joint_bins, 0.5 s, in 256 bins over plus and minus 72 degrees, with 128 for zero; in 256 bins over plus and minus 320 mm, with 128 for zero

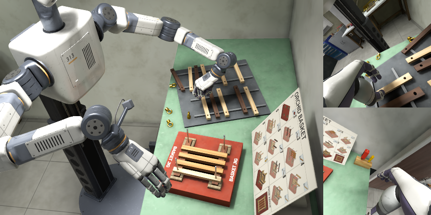R joints 106 61 -93 102 -105 71 -136, 599 -301 429, 0 0 -100, 100 0 0, 96, tips 15 -12 123, 21 106 124, 4 106 125, -13 107 122, -28 104 102. L joints 37 50 -46 72 89 -104 -130, 435 380 86, 0 -1 -100, 79 61 -1, 26, tips 15 -26 124, 24 -67 125, 6 -67 125, -10 -40 66, -22 -39 59. Torso joints 840. Base. Camera 968 -679 1198, -43 57 -70, 86 49 -12

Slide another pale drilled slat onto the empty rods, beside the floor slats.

128 128 128 128 128 128 128 255 128 128 128 128 128 128 128 128 128 128 128 128 128 128 128 128 126 127 123 126 129 122 70 128 128 128 128 128 128 128 128 128 128 128 128 128 128 128 128 128 128 128
